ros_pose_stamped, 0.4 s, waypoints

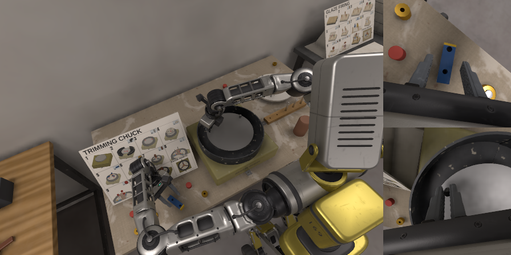R 440 169 165, 19 10 -98, 45 -89 0, 11. L 265 442 48, -52 -28 -81, -48 88 0, 48. Base. Camera -42 385 895, 57 -16 -80, -42 -90 -12
right_pose: {position: {x: 0.4404, y: 0.1688, z: 0.1654}, orientation: {x: -0.967, y: -0.230, z: -0.105, w: 0.025}}
right_gripper: {position: 0.0107}
left_pose: {position: {x: 0.2655, y: 0.4418, z: 0.0480}, orientation: {x: 0.234, y: -0.922, z: 0.075, w: 0.299}}
left_gripper: {position: 0.0480}
base: {forward: 0.0000, left: 0.0000, turn_left: 0.000}

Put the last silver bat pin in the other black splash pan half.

right_pose: {position: {x: 0.4399, y: 0.1689, z: 0.1553}, orientation: {x: -0.967, y: -0.230, z: -0.105, w: 0.024}}
right_gripper: {position: 0.0000}
left_pose: {position: {x: 0.2657, y: 0.4416, z: 0.0483}, orientation: {x: 0.234, y: -0.922, z: 0.075, w: 0.299}}
